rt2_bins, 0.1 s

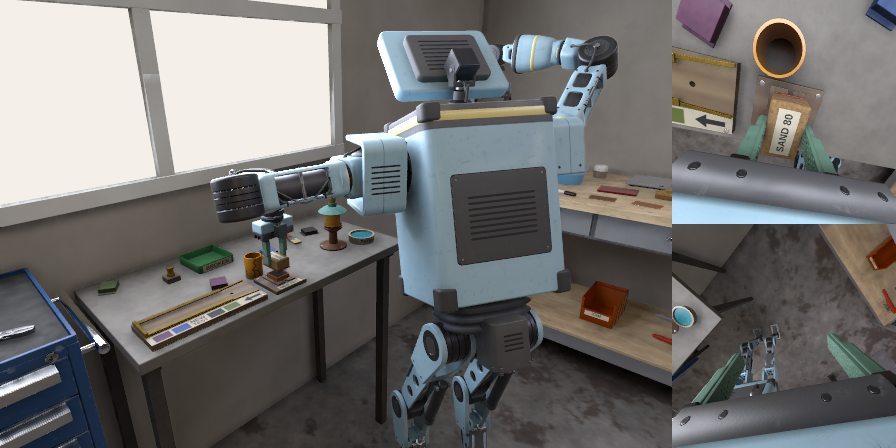R 397 -312 416, 0 0 -100, 0 -100 0, 110. L 224 476 78, 0 0 -100, 50 -87 0, 44. Base. Camera -920 588 584, 91 -24 -34, -26 -97 -3

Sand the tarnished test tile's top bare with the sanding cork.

0 128 128 128 128 128 128 0 127 127 121 128 128 128 182 128 128 128
